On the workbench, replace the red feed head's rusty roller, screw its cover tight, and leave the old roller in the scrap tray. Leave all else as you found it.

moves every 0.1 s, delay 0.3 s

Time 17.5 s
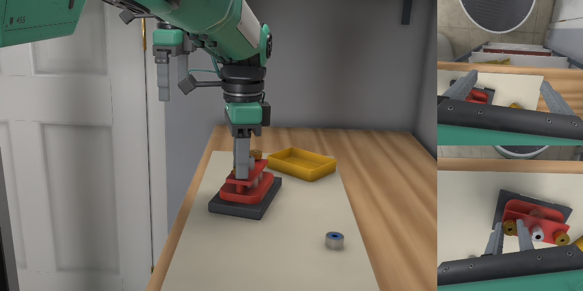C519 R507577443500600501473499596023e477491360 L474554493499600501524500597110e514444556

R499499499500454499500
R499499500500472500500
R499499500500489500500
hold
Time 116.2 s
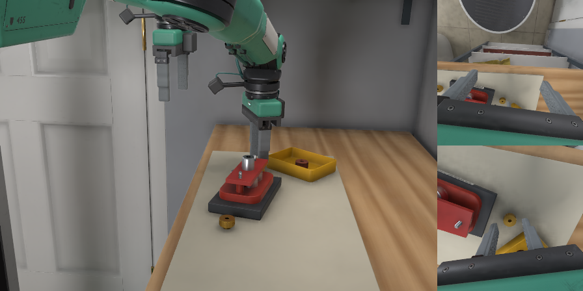C519 R519585482500600500477500597041e488500400 L474554493499600501524500597110e514444556

R499515499
R499513500
R499509500
R499506499
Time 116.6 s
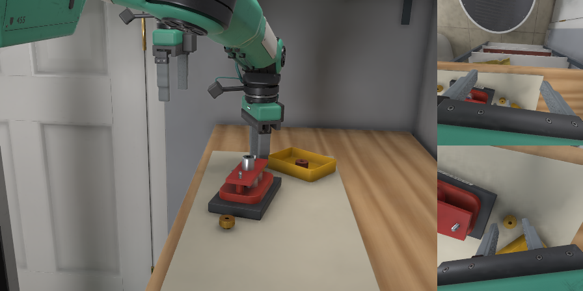C519 R519589482500600500477500597041e488502401 L474554493499600501524500597110e514444556

R499502499
hold
hold
R499499500501500500460
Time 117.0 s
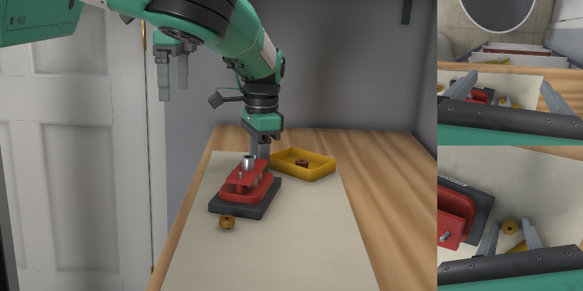C519 R519593482500600500477500597041e487504402 L474554493499600501524500597110e514444556

R499499499501500500460
R498499499500500500469
hold
hold
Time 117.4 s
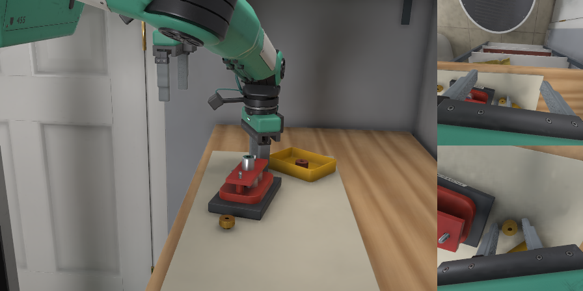C519 R519593482500600501477499597022e487504401 L474554493499600501524500597110e514444556

hold
R499494499
R499488499
R499481499
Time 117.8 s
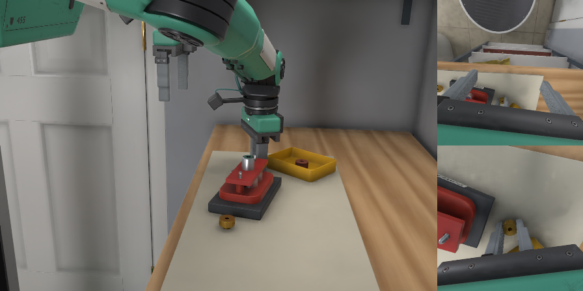C519 R519593482500600500477500597021e487504402 L474554493499600501524500597110e514444556

R499476498
R498469493
R497466487
R495468478
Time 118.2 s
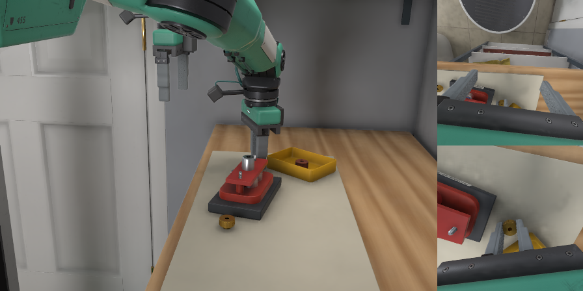C519 R519586482501600501477500597021e488500400 L474554493499600501524500597110e514444556

R493475471
R493485469
R494494472
R495501479
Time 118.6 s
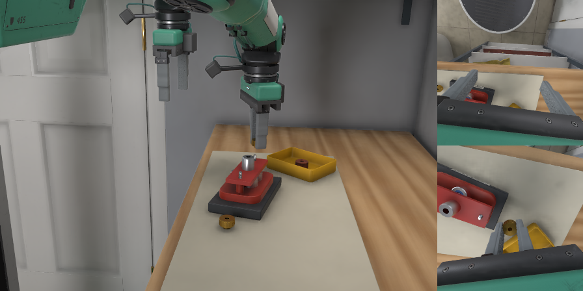C519 R517574474501600501477499597021e488492390 L474554493499600501524500597110e514444556

R496502485
R497501492
hold
hold
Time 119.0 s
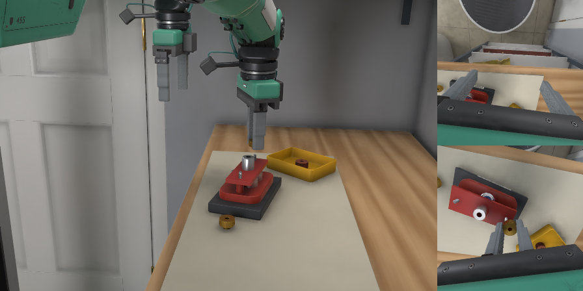C519 R515573465500600501477499597021e486491381 L474554493499600501524500597110e514444556

hold
R500501500
R500503500
R499505499
R499506499
R499506500
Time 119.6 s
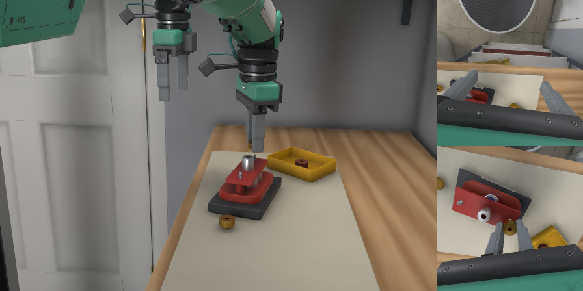C519 R515574465500600501477500597021e486491381 L474554493499600501524500597110e514444556

R499505500
R499503500
hold
hold
